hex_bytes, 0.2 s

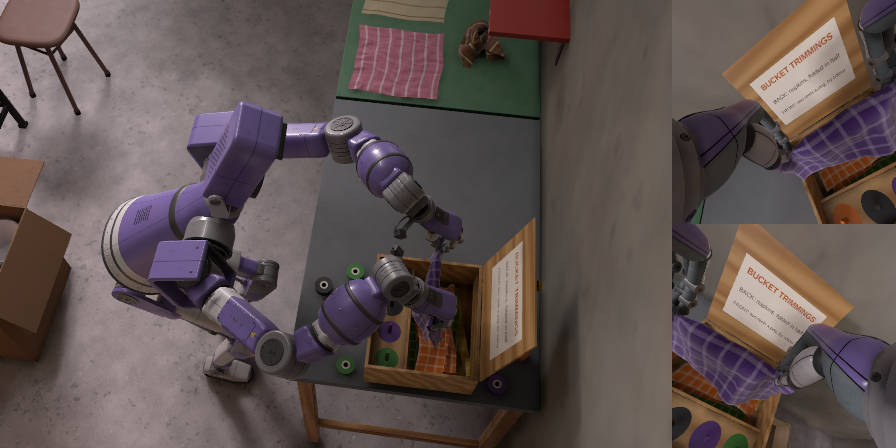R 209 1521 621, 0 100 -1, 99 0 -14, 0, tips 15 39 126, 21 52 126, 4 49 127, -13 47 122. L 234 1523 795, -1 100 0, -99 -1 14, 0, tips 14 -43 122, 21 -54 126, 4 -58 124, -12 -51 122. Base. Camera 2583, -1 87 49, 100 1 0

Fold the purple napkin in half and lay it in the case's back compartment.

77D844801800800800FFF80080080080080080080080080080080080087A7BB7FD800800800FFF800800800800800800800800800800800800800800800
